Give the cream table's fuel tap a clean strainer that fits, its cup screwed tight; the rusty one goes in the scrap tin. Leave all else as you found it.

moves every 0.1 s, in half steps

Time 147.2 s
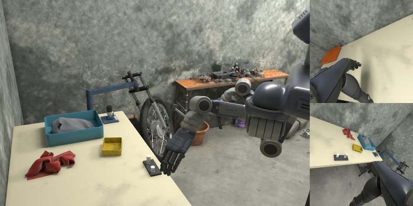C523 R569643540491599496407493537096t515488623i521606624m504606625r487607622l472604602e639657519 L523645464498600505567498574096t515512623i521394624m504394625r487393622l472396602e618610495

R502498498 L502500498
R500494498 L502494498
R500480498e498482502 L500480498e498482502
R500464498e500464500 L500464498e498464502
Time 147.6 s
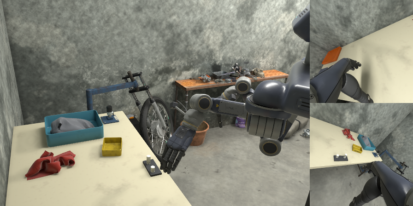C523 R569641540491599496407493537096t515488623i521606624m504606625r487607622l472604602e638655519 L523643464498600505567498574096t515512623i521394624m504394625r487393622l472396602e618608495

R502454498e498456500 L502454498e498456502
R502454498e496458502 L502454496e498458502
R502460498e500460500 L500460498e498460500
R502474498e510468496 L500474498e500470498
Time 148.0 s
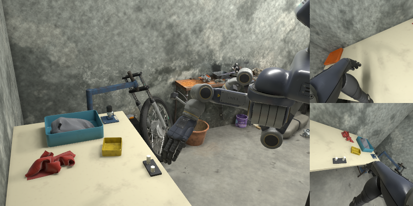C523 R569630540491599496407493537096t515488623i521606624m504606625r487607622l472604602e638646519 L523632464498600505567498574096t515512623i521394624m504394625r487393622l472396602e618599496

hold
hold
hold
hold
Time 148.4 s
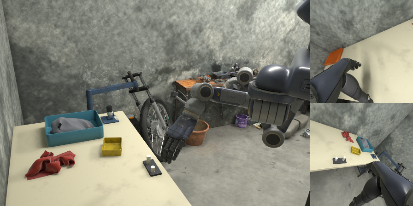C523 R569630540491599496407493537096t515488623i521606624m504606625r487607622l472604602e639644519 L523632464498600505567498574096t515512623i521394624m504394625r487393622l472396602e618597495

R500498498
B501499501
B503496504
B508492508
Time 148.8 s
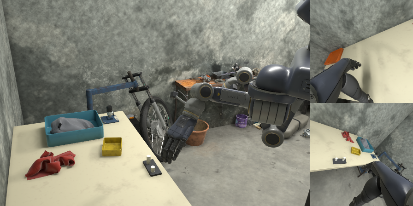C523 R568630540491599496407493536096t515488623i521606624m504606625r487607622l472604602e639644520 L523632463498600505566498575096t515512623i521394624m504394625r487393622l472396602e618597496

B513487513
B518482517
B522477522
B526473526
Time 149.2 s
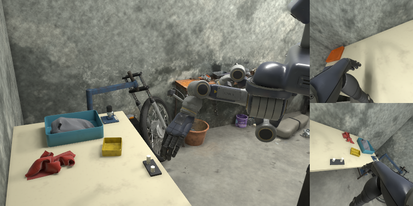C523 R564630547491599495405493532096t515488623i521606624m504606625r487607622l472604602e635644531 L522632468498600505562498578096t515512623i521394624m504394625r487393622l472396602e615597506

B530470530
B534467534
B537463538
B540460541
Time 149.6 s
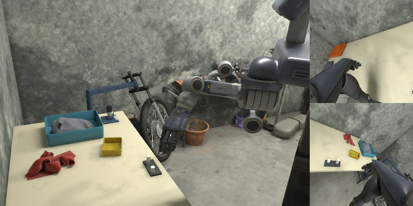C523 R551630562492599494402493520096t515488623i521606624m504606625r487607622l472604602e625644551 L520632479497600504553498585096t515512623i521394624m504394625r487393622l472396602e608597524

B543457543
B546455545
B548454547
B549453549
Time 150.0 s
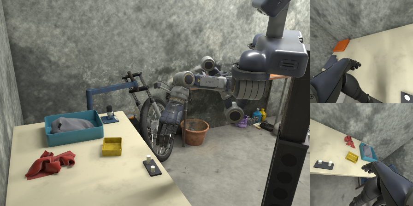C523 R534630578493599493400493506096t515488623i521606624m504606625r487607622l472604602e609644577 L515632491496600504540498592096t515512623i521394624m504394625r487393622l472396602e596597548

B550451550
B551451550
B551451550
B550451550
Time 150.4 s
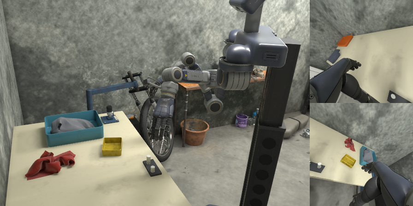C523 R516630591494599492401493492096t515488623i521606624m504606625r487607622l472604602e588644602 L509632502496600503527498596096t515512623i521394624m504394625r487393622l472396602e579597572

B549452549
B548454548
B546455546
B544457544
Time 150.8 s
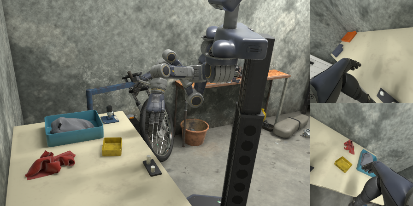C523 R494630601495599491403493477096t515488623i521606624m504606625r487607622l472604602e563644623 L500632512496600502512498599096t515512623i521394624m504394625r487393622l472396602e560597592

B541459541
B538462538
B535465535
B531469531
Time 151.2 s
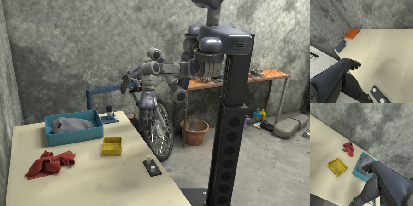C523 R474630608496599490407493465096t515488623i521606624m504606625r487607622l472604602e542644638 L492632520495600502499498600096t515512623i521394624m504394625r487393622l472396602e542597606

B527473527
B523477523
B518481519
B513486514
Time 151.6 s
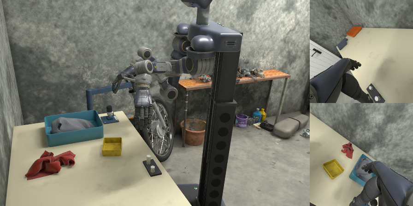C523 R463630610497599490409493459096t515488623i521606624m504606625r487607622l472604602e528644645 L487632524495600501492498600096t515512623i521394624m504394625r487393622l472396602e530597613

B509491509
B505495505
hold
hold
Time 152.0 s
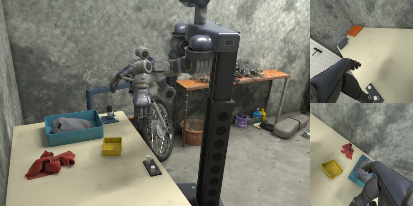C523 R461630610497599490410493457096t515488623i521606624m504606625r487607622l472604602e524644647 L486632524495600501491498600096t515512623i521394624m504394625r487393622l472396602e527597615

hold
hold
hold
hold
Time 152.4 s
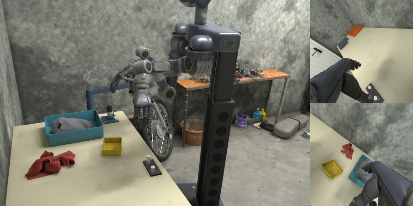C523 R461630610497599490410493457096t515488623i521606624m504606625r487607622l472604602e524644647 L486632524495600502491498600096t515512623i521394624m504394625r487393622l472396602e527597615

Rr500498500
Ri501500500m501500500r500475500l501490505
Ri502500500m502500500r501445484l504460505
Ri502500500r502442458l507438483
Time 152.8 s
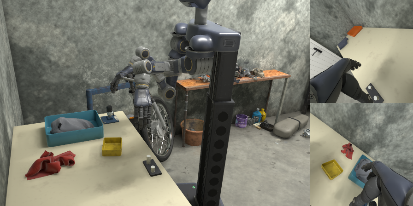C523 R461630610497599490410493457096t515488623i523605624m505606625r488563614l475576610e524644647 L486632524495600502491498600096t515512623i521394624m504394625r487393622l472396602e527597615

Rr502463446l506449456
Rr501488463l503477457
Rl500498474
Rr500501497l500500494
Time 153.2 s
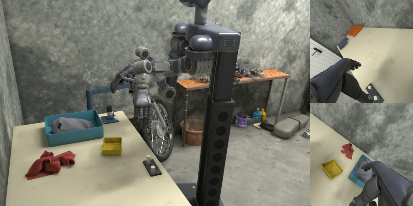C523 R461630610497599490410493457096t515488623i523606624m506606625r490540567l478539562e524644647 L486632524495600502491498600096t515512623i521394624m504394625r487393622l472396602e527597615

R502500502500504500500t500505501i500492501m500495500r501500499l500501496
R496506512500520500500t500512501i500485501m500488500
R487514524502536500500t500512501i501486501m500488500
R481520533502550498500t500513500i501489500m500488500
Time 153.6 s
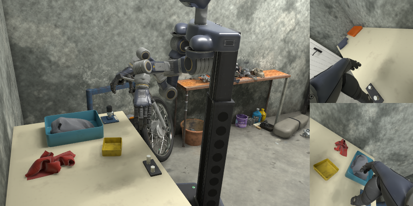C523 R459632614496600492403494476078t515500624i524590626m506594625r490540566l478539560e526644647 L486632524495600502491498600096t515512623i521394624m504394625r487393622l472396602e527597615

R477522539502562498500t500512500i500489500m500488500
R477524539502566500500t500512500i500491500m500488500
R477526539504566498500t500506500i500496500m501495500
R475526541502566498500t500504500i500498500m501495500
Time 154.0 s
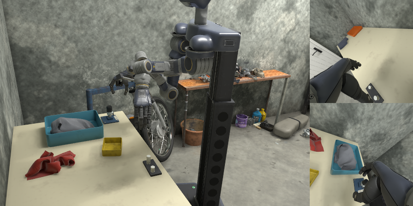C523 R453638623494600496403495526055t515512624i524581626m506583625r490540566l478539559e527645647 L486632524495600502491498600096t515512623i521394624m504394625r487393622l472396602e527597615

R475526541502566498500t500503500i500498500m500498500r500500499
R477526539502564498500t500511499i499493499m500494499r500500498l501500498
R477526539502564498500t500503500i500498500m500498500r499500500l501500500
R477528539500566498500t500498500i500502500m500500501
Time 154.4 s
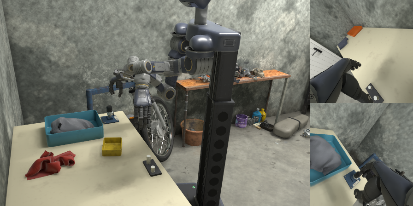C523 R447644632495600500428497569045t515518624i523577625m506578625r490540565l479539559e523643644 L486632524495600502491498600096t515512623i521394624m504394625r487393622l472396602e527597615

R477530539500566498500m500502500l500500501
R475530539500566498500i500502500m500501500
R475530539500566498500
R477532539500566498500
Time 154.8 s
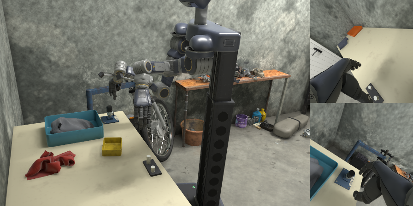C523 R442651641497600502471498596051t515514624i524580625m506580625r490540566l479539559e515640640 L486632524495600502491498600096t515512623i521394624m504394625r487393622l472396602e527597615

R477532539498566498500e461476469
R479532537498564498500e459470459
R479534533498564498500e457464461
R481534533498562500500e451462472
